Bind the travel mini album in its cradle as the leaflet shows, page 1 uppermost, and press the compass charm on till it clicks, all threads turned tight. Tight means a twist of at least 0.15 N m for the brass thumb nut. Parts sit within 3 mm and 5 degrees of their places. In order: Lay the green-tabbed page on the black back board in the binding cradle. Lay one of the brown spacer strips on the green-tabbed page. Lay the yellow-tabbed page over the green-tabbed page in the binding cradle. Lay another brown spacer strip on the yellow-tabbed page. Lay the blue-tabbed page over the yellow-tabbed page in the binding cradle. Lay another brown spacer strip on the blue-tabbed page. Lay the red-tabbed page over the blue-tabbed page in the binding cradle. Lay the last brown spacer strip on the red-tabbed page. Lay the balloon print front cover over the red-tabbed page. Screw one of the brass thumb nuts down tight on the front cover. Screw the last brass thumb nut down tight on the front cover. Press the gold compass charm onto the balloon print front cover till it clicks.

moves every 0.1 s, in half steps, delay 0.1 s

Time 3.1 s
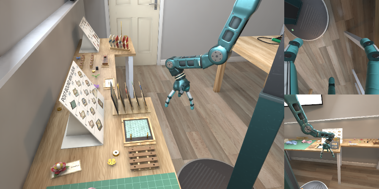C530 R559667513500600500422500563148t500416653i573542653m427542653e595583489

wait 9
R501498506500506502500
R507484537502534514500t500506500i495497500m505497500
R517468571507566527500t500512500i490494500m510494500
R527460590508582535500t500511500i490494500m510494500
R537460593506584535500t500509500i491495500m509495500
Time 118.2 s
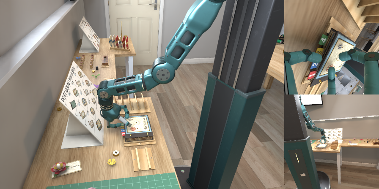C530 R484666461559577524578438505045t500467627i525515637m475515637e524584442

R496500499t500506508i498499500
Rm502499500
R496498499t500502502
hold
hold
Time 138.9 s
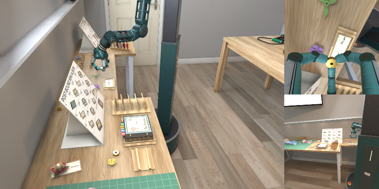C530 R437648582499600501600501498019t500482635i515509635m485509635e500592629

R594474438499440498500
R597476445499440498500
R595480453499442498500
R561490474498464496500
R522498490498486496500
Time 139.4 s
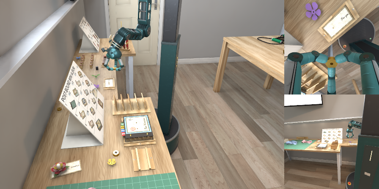C530 R461641567499600501586501550019t500482635i515509635m485509635e506592634

hold
hold
hold
hold
B499500499
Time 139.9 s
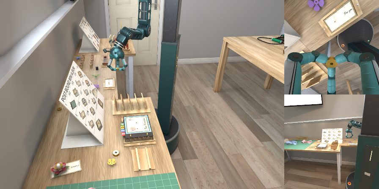C530 R464641565500600500583500556019t500482635i515509635m485509635e506592634

B496500494
B491500488
B485500482
B480500476
B476501470
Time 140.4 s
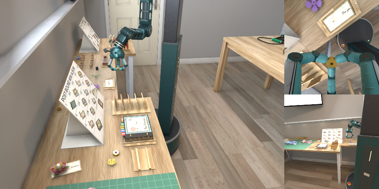C530 R465641567500600500585500553019t500482635i515509635m485509635e510592634

B471501464
B467501460
B462501454
B458502447
R503498500 B455502442
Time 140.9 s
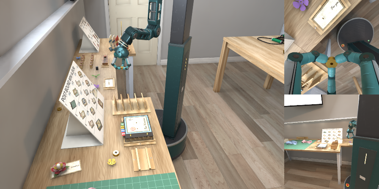C530 R471641571500600500592500540019t500482635i515509635m485509635e525592631

B451503437
R500500500 B448503433
B444504429
B442504426
B439504423
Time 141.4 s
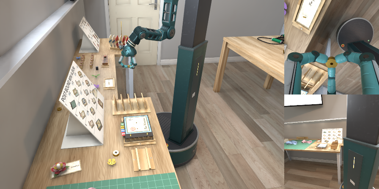C530 R483641576500600500599500517019t500482635i515509635m485509635e550592622

B437505419
B435505416
B434505416
B433506415
B433506413
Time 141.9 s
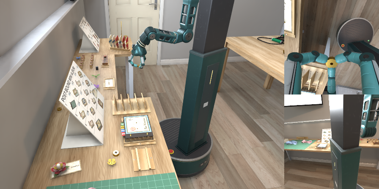C530 R500641578500600500599500487019t500482635i515509635m485509635e577592603

B432506415
R498500500500502500500 B432506415
B433506415
B434506416
B435506418
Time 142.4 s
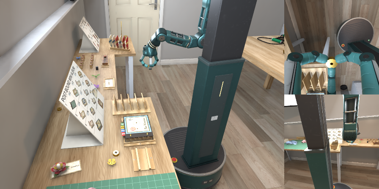C530 R518641575500600500589500455019t500482635i515509635m485509635e598592574

B437505420
B438505423
B440505426
B443505428
Rt500506497i490493492m510493492 B446504433
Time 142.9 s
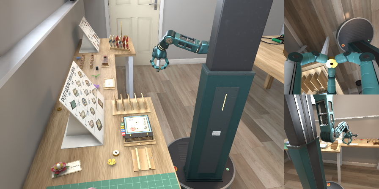C530 R532641567500600500572500431019t500482635i515509635m485509635e609592542

Ri490493492m510493492 B450504439
Rm510493492 B453503443
Ri490493493m510493493 B457503448
Ri490493493m510493493 B460503454
R500500500i490493493m510493493 B464502459
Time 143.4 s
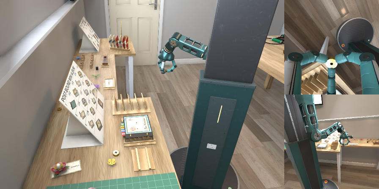C530 R541641559500600500553500415019t500481635i515509635m485509635e610592515

Ri490493493m510493493 B469502466
R498500501500498500500i490493493m510493493 B474501472
Ri490493493m510493493 B479501478
R500502503500500500500i490493493m510492493 B484501484
Ri490493493m510492493 B488501488
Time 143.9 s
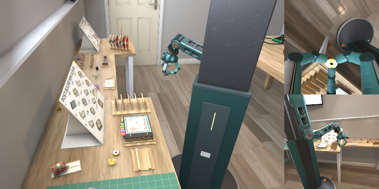C530 R545641552500600500542500409019t500481635i515509635m485509635e607592500

Ri490493493m510492493 B493501493
Ri490493493m510492493
Ri490493493m510492493
Ri490493493m510492493
Rm510492493
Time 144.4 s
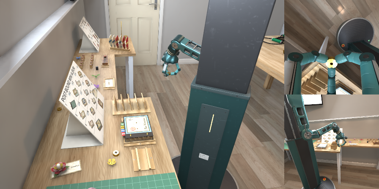C530 R545641550500600500540500408019t500481635i515509635m485509635e606592496

Ri490493494m510492493
Ri490493494m510492493
Ri490493493m510492493
R500498500i490493493m509492493
Ri490493493m509492493
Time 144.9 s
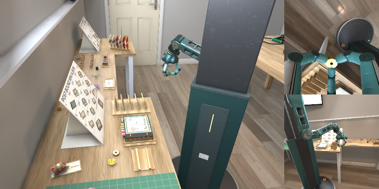C530 R546641550500600500539500408019t500481635i515509635m485509635e606592496

Ri490493493m509493493
Ri490493493m509493493 B500500500
Ri490493493m509493494 B497500504
Ri490493493m509492494 B490500514
Ri491493493m509492494 B481499530
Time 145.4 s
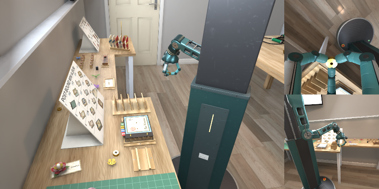C530 R546641550500600500539500408019t500481635i515509635m485509635e606592496

Ri491493493m509492493 B472499547
R495498494i491493493m509492493 B464498561
Ri491493493m509492493 B457496572
R498500494i491493493m509492493 B452495580
Ri491493493m509492493 B448495583
